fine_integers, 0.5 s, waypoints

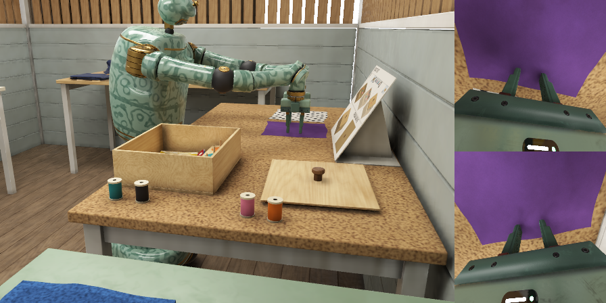R 666 -77 820, 0 -1 -100, 100 7 0, 37. L 655 101 818, 0 0 -100, -100 -6 0, 40. Base. Camera 805 -1656 1202, -24 93 -29, 97 25 0
66587,-7670,81955,21405,22924,-97,3713,65502,10149,81832,22864,-21492,-9,3971,0,0,0

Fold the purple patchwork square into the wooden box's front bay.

66634,-7650,81303,21462,22765,-39,3713,65519,10198,81274,22830,-21622,-40,3971,9,55,-1
